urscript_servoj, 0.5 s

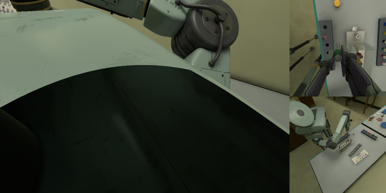R joints -44 120 -70 91 -58 106 29, 155 454 235, -1 1 -100, 89 46 -1, 14. Torso joints 610. Base. Head 60 49. Camera 195 68 476, 33 57 -76, 87 -50 0
servoj([-0.7759, 2.0892, -1.2139, 1.5922, -1.0183, 1.8559, 0.5051])
rq_move(225)
set_torso([0.610])
set_base([0.000, 0.000, 0.0000])
set_head([1.0467, 0.8562])

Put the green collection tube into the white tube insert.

servoj([-0.4445, 2.0352, -1.0334, 1.7188, -0.9806, 1.9682, 0.3954])
rq_move(229)
